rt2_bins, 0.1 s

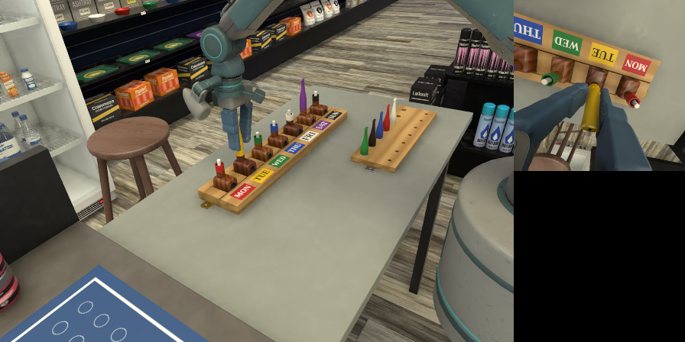R 633 221 104, -1 1 -100, -29 96 2, 19. Base. Camera -75 642 559, 69 -47 -55, -60 -80 -8

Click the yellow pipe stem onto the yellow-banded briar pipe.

0 128 129 127 128 128 128 169 128 128 128
